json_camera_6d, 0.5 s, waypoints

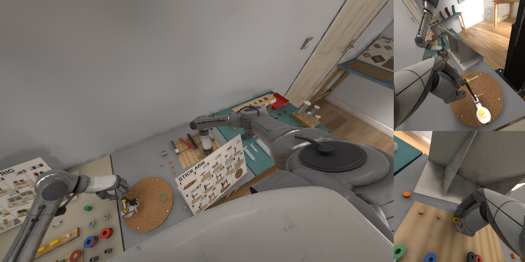R 76 147 924, 0 62 79, 21 77 -60, 18, tips 16 35 133, 25 70 135, 7 69 134, -11 43 70. L -342 288 581, 10 75 66, -88 37 -29, 11, tips 16 -37 134, 24 -64 135, 7 -64 135, -11 -65 131. Base. Head -24 52. Camera 850, 0 -61 -79
{"right": {"position": [0.076, 0.147, 0.924], "rotation": [0.979, -0.163, 0.126, 0.206, 0.770, -0.604], "gripper": 0.018, "thumb": [0.016, 0.035, 0.133], "index": [0.025, 0.070, 0.135], "middle": [0.007, 0.069, 0.134], "ring": [-0.011, 0.043, 0.070]}, "left": {"position": [-0.342, 0.288, 0.581], "rotation": [0.466, 0.550, -0.693, -0.879, 0.374, -0.295], "gripper": 0.011, "thumb": [0.016, -0.037, 0.134], "index": [0.024, -0.064, 0.135], "middle": [0.007, -0.064, 0.135], "ring": [-0.011, -0.065, 0.131]}, "base": [0.000, 0.000, 0.000], "head": [-0.420, 0.908]}

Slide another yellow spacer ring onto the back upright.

{"right": {"position": [0.076, 0.152, 0.931], "rotation": [0.978, -0.166, 0.125, 0.208, 0.771, -0.602], "gripper": 0.024, "thumb": [0.015, 0.032, 0.134], "index": [0.025, 0.069, 0.135], "middle": [0.007, 0.069, 0.135], "ring": [-0.011, 0.043, 0.072]}, "left": {"position": [-0.343, 0.288, 0.581], "rotation": [0.471, 0.549, -0.690, -0.876, 0.380, -0.296], "gripper": 0.011, "thumb": [0.017, -0.037, 0.134], "index": [0.025, -0.064, 0.136], "middle": [0.007, -0.064, 0.135], "ring": [-0.011, -0.065, 0.131]}, "base": [0.000, 0.000, -0.001], "head": [-0.421, 0.908]}
